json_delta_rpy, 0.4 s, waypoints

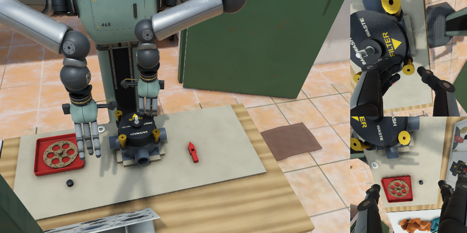R 551 -162 204, -1 -1 -100, 100 -3 -1, 126, tips 0 -74 146, 23 101 131, 0 74 147, -23 102 130. L 433 56 157, -1 1 -100, -96 29 1, 37, tips 0 28 145, 23 -26 146, 0 -27 147, -23 -26 146. Base. Camera 1189 -75 930, -65 20 -73, 25 97 4

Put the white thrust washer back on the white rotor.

{"right": {"position": {"x": -21.7, "y": 2.5, "z": -1.1}, "rotation": {"roll": 0.0, "pitch": 0.1, "yaw": 18.1}, "grip": 0.86, "thumb": {"thumb_x": 0.0, "thumb_y": 11.5, "thumb_z": -1.1}, "index": {"index_x": 0.0, "index_y": 2.1, "index_z": -1.9}, "middle": {"middle_x": 0.0, "middle_y": -12.8, "middle_z": -0.7}, "ring": {"ring_x": 0.0, "ring_y": 1.0, "ring_z": -0.9}}, "left": {"position": {"x": 0.7, "y": 0.7, "z": -0.5}, "rotation": {"roll": 0.0, "pitch": -0.1, "yaw": -0.6}, "grip": 0.18, "thumb": {"thumb_x": 0.0, "thumb_y": -8.1, "thumb_z": 0.0}, "index": {"index_x": 0.0, "index_y": 7.3, "index_z": 0.7}, "middle": {"middle_x": 0.0, "middle_y": 8.3, "middle_z": 0.0}, "ring": {"ring_x": 0.0, "ring_y": 7.3, "ring_z": 0.7}}, "base": {"forward": -0.6, "left": 0.0, "turn_left": 0.0}}
